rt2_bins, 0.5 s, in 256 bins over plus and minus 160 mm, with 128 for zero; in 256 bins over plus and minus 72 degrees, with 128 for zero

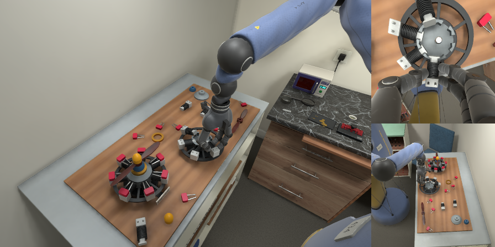R 561 -175 96, 0 0 -100, -18 -98 0, 19, tips 0 -21 176, 15 20 177, -15 21 178. Base. Camera 249 267 672, 54 -51 -66, -66 -75 4

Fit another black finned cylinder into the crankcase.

0 128 128 114 129 136 128 248 128 128 128 128 128 128 128 128 128 128 128 128
